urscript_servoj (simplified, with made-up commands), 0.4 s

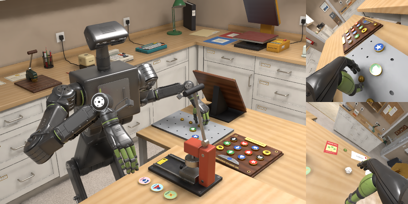R joints 71 43 -45 112 -125 103 -131, 504 -204 1115, 0 0 -100, 100 0 0, 96, tips 15 -12 123, 21 106 124, 4 106 125, -13 107 122, -28 104 102. L joints -45 13 77 107 76 -78 -50, 65 569 839, -1 -1 -100, -99 -16 1, 34, tips 15 -22 124, 24 -71 125, 7 -72 125, -10 -40 66, -21 -40 59. Torso joints 451. Base. Camera 1467 -764 1822, -75 53 -40, 59 80 -4
right: servoj([1.2372, 0.7516, -0.7785, 1.9602, -2.1846, 1.8029, -2.2875])
right: rq_move(0)
right: set_thumb([0.015, -0.012, 0.123])
right: set_index([0.021, 0.106, 0.124])
right: set_middle([0.004, 0.106, 0.125])
right: set_ring([-0.013, 0.107, 0.122])
right: set_little([-0.028, 0.104, 0.102])
left: servoj([-0.7858, 0.2296, 1.3498, 1.8600, 1.3197, -1.3619, -0.8776])
left: rq_move(164)
left: set_thumb([0.015, -0.022, 0.124])
left: set_index([0.024, -0.071, 0.125])
left: set_middle([0.007, -0.072, 0.125])
left: set_ring([-0.010, -0.040, 0.066])
left: set_little([-0.021, -0.040, 0.059])
set_torso([0.451])
set_base([0.000, 0.000, 0.0000])

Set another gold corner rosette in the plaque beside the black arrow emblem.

left: servoj([-0.7704, 0.2188, 1.3296, 1.8308, 1.3127, -1.3396, -0.9111])
left: rq_move(165)
left: set_ring([-0.010, -0.041, 0.066])
set_base([0.000, 0.000, 0.0001])
